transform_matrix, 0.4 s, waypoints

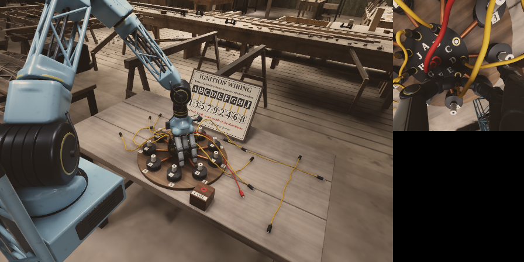R 587 -46 961, -1 -2 -100, -62 -78 2, 7, tips 0 -17 157, 30 95 176, 0 13 160, -30 97 175. Base. Camera -123 -454 1621, 75 35 -56, 46 -88 6
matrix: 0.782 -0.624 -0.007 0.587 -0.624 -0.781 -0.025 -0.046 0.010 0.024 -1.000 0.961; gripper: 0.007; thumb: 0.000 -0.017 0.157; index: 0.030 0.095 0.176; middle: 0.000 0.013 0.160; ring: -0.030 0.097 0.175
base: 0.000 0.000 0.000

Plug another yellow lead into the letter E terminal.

matrix: 0.782 -0.624 -0.001 0.587 -0.623 -0.781 -0.036 -0.046 0.021 0.029 -0.999 0.951; gripper: 0.000; thumb: 0.000 -0.002 0.148; index: 0.030 0.094 0.176; middle: 0.000 -0.014 0.141; ring: -0.030 0.095 0.176
